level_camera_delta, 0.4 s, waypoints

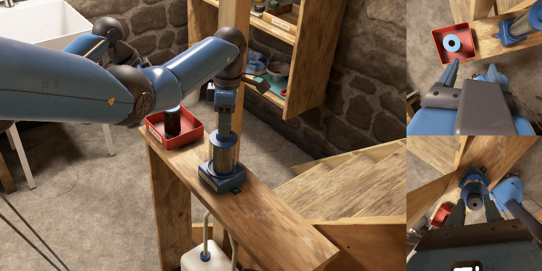R 55 592 777, 0 100 0, -14 0 -99, 43. L -139 591 900, 42 91 8, 19 0 -98, 70. Base. Camera 781, 0 63 78, 100 0 0

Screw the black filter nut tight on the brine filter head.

R500500500500500500460 L500500500500500500500 B500500500
